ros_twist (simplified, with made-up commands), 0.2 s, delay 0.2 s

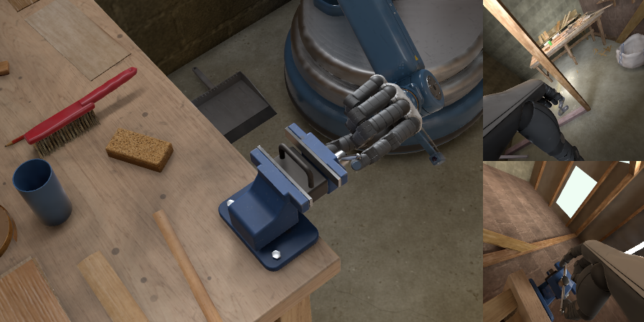R 511 -698 771, -4 -100 3, 45 1 89, 43, tips -6 28 170, 37 122 178, 9 62 105, -14 57 93, -30 55 85. L 502 -93 943, 0 0 -100, -100 0 0, 136, tips 21 16 175, 30 -148 177, 6 -149 178, -18 -150 173, -40 -147 146. Camera 951 -1136 1654, -51 30 -81, 64 76 -12

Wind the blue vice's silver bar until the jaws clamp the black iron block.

right_twist: {linear: {x: 0.001, y: 0.000, z: 0.000}, angular: {x: 0.00, y: 0.00, z: 0.00}}
right_gripper: {position: 0.083}
right_thumb: {thumb_x: 0.006, thumb_y: -0.002, thumb_z: 0.000}
right_index: {index_x: -0.001, index_y: -0.006, index_z: 0.000}
right_middle: {middle_x: 0.000, middle_y: 0.000, middle_z: 0.000}
right_ring: {ring_x: 0.000, ring_y: 0.000, ring_z: 0.000}
right_little: {little_x: 0.000, little_y: 0.000, little_z: 0.000}
left_twist: {linear: {x: 0.000, y: 0.000, z: 0.000}, angular: {x: 0.00, y: 0.00, z: 0.00}}
left_gripper: {position: 0.136}
left_thumb: {thumb_x: 0.000, thumb_y: 0.000, thumb_z: 0.000}
left_index: {index_x: 0.000, index_y: 0.000, index_z: 0.000}
left_middle: {middle_x: 0.000, middle_y: 0.000, middle_z: 0.000}
left_ring: {ring_x: 0.000, ring_y: 0.000, ring_z: 0.000}
left_little: {little_x: 0.000, little_y: 0.000, little_z: 0.000}
